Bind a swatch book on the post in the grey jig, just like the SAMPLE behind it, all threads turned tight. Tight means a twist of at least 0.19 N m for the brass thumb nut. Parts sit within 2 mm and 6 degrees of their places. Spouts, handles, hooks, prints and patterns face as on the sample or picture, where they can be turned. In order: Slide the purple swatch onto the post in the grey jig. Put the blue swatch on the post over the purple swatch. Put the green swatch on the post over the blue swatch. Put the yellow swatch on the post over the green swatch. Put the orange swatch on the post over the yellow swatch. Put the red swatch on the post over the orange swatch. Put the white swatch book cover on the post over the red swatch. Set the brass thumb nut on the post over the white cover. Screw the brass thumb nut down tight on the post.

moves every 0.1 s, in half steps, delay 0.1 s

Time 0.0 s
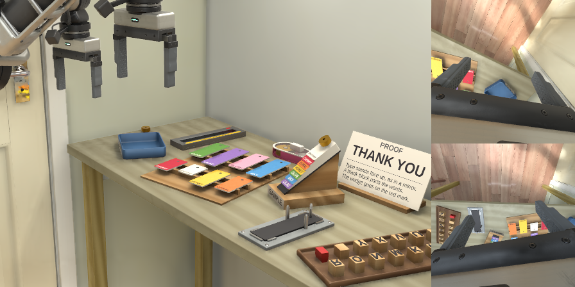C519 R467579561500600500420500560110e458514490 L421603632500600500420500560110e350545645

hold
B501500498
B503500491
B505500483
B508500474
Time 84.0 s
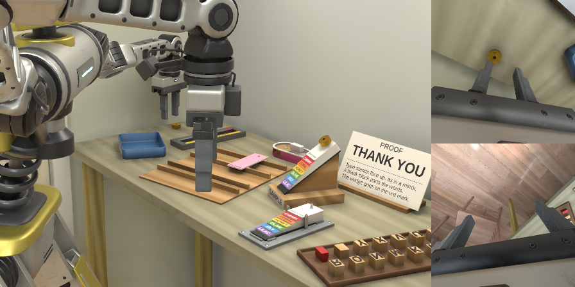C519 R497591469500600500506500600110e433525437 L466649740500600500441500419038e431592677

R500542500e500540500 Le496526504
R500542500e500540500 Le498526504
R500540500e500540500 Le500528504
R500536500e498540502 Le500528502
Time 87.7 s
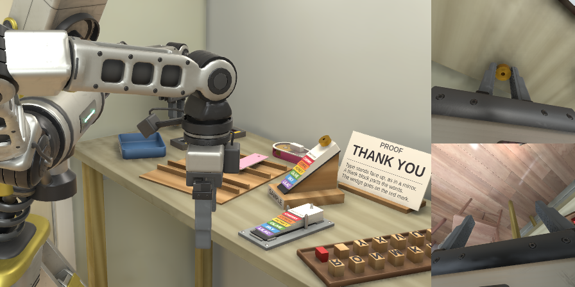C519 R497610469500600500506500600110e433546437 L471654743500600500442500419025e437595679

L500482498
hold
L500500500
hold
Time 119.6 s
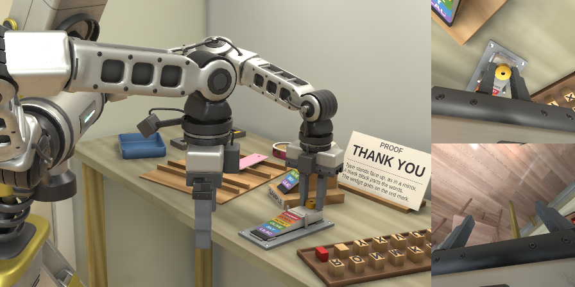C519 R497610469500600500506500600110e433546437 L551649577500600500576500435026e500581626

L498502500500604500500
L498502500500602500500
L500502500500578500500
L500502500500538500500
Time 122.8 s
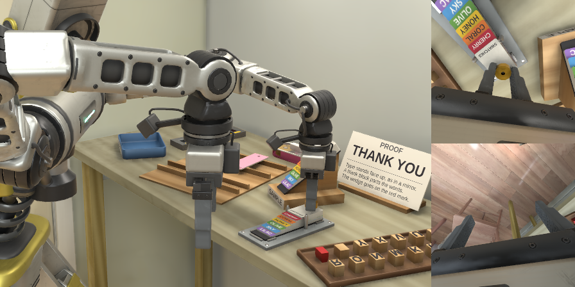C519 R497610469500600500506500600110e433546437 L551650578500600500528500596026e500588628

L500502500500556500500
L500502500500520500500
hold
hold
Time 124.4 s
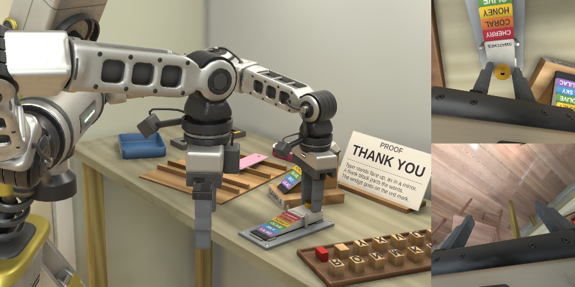C519 R497610469500600500506500600110e433546437 L551650578500600500459500591036e500587628

L500500500500478500500
hold
L500502500500500500485
hold
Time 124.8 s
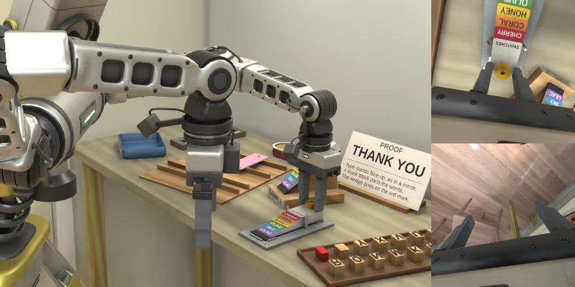C519 R497610469500600500506500600110e433546437 L551650578500600500443500582036e500586628

L500500500
hold
L500500500500508500500
L500502500500546500493
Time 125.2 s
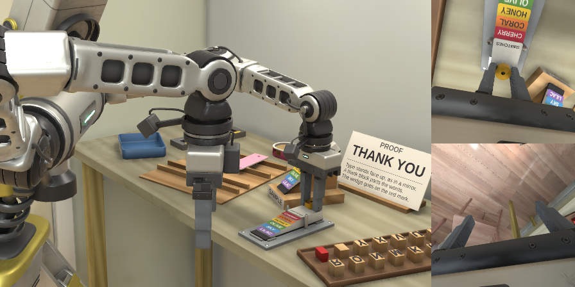C519 R497610469500600500506500600110e433546437 L551650577500600500443500582026e500586628

L500502500500580500504
L500502502500560500500
hold
hold
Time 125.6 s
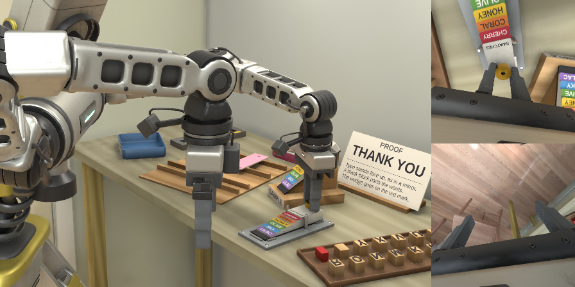C519 R497610469500600500506500600110e433546437 L551650577500600500479500598026e500587628

hold
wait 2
L500502500500548500500
L500502500500586500500
L500502500500562500500
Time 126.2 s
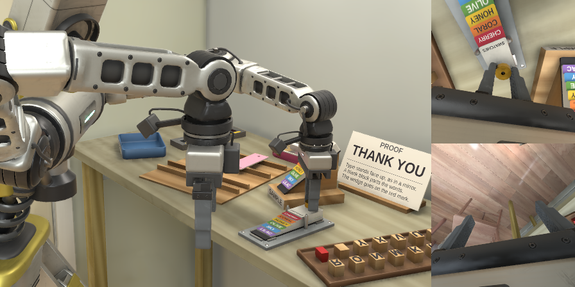C519 R497610469500600500506500600110e433546437 L551650578500600500502500600026e500588628

L500502500500524500500
hold
hold
L498502500500536500500
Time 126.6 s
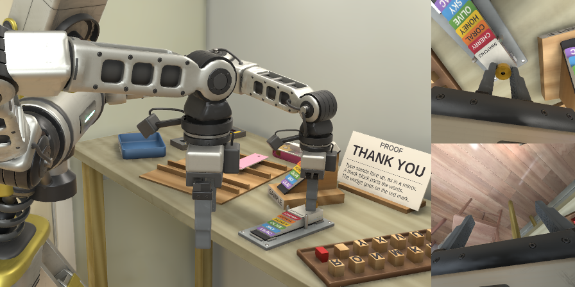C519 R497610469500600500506500600110e433546437 L551650578500600500520500598026e500588628

L498502500500564500500
L498502502500548500500
hold
hold
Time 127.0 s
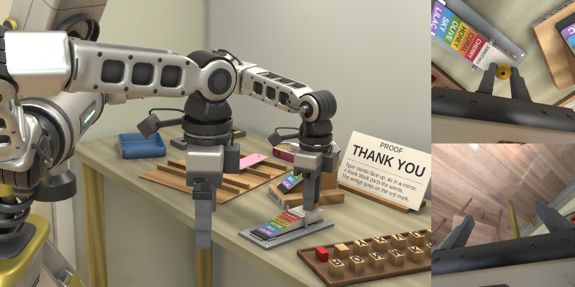C519 R497610469500600500506500600110e433546437 L551650577500600499547500588026e500588629

hold
L500502500502502502516
hold
L500502500
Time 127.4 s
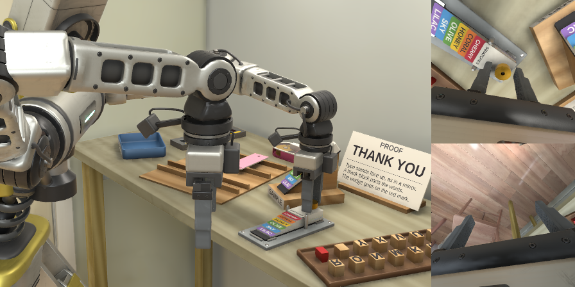C519 R497610469500600500506500600110e433546437 L551650578500600500549500587042e500589628

hold
L498488500
L498468500e498478502
L494444503500500500515
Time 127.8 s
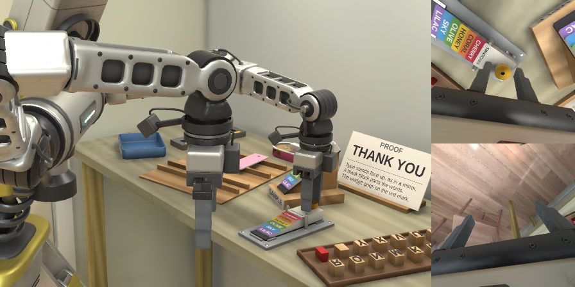C519 R497610469500600500506500600110e433546437 L551648578499600500549500587042e500588628

L483420506
L471408509500500500535
L460408514
L458424514500500500514
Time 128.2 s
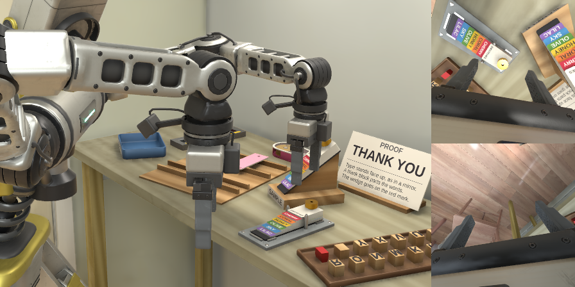C519 R497610469500600500506500600110e433545437 L546631579500600500549500587086e498580631

L467444511
L479466508
L492486503
hold
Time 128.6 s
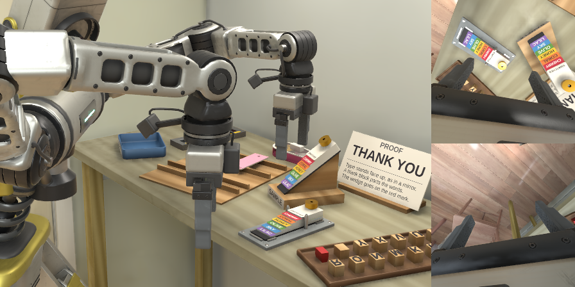C519 R497610469500600500506500600110e433545437 L540620582500600500549500587100e495574637

hold
hold
hold
hold
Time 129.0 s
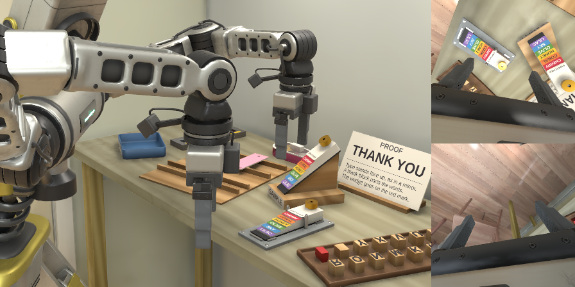C519 R497610469500600500506500600110e433545437 L540620581500600500549500587100e495574637

hold
hold
hold
hold
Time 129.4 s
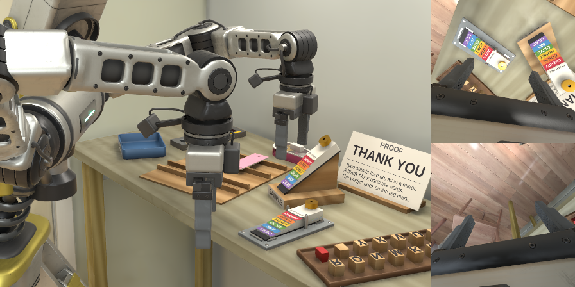C519 R497610469500600500506500600110e433545437 L540620581500600500549500587100e495574637

done
